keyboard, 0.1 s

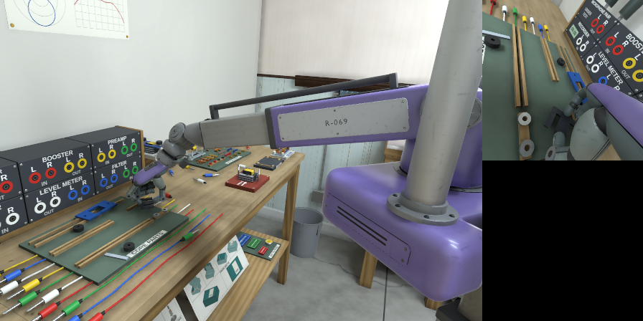R -257 436 839, 0 100 0, -93 0 -37, 11, tips 17 26 104, 17 71 105, 7 32 78, -8 29 70, -17 31 62. Base. Camera 466, 2 32 95, 100 -5 0

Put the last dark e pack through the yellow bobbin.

> x11 middle 0 0 -1 ring 0 0 -1 little 0 0 -1
